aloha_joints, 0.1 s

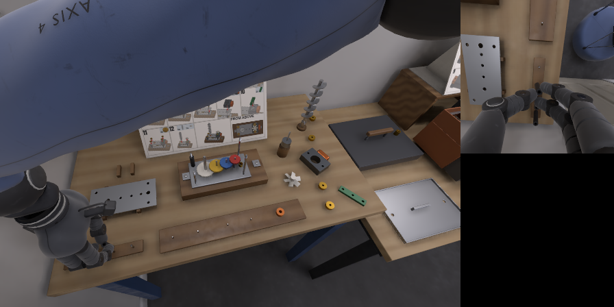R joints 100 -4 -112 81 -69 14 6, 758 223 83, 0 0 -100, -98 19 0, 0, tips 0 -11 176, 15 14 179, -15 6 176. Torso joints 750. Base. Camera 530 35 588, 53 -28 -80, -42 -91 4
[1.751, -0.062, -1.959, 1.410, -1.200, 0.238, 0.104, 0.00, 0.000, -0.011, 0.176, 0.015, 0.014, 0.179, -0.015, 0.006, 0.176, 0.750, 0.000, 0.000, 0.000]

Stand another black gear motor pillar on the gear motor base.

[1.793, 0.005, -1.944, 1.452, -1.223, 0.264, 0.074, 0.00, 0.000, -0.004, 0.174, 0.015, 0.005, 0.176, -0.015, 0.005, 0.175, 0.750, 0.000, 0.000, 0.000]
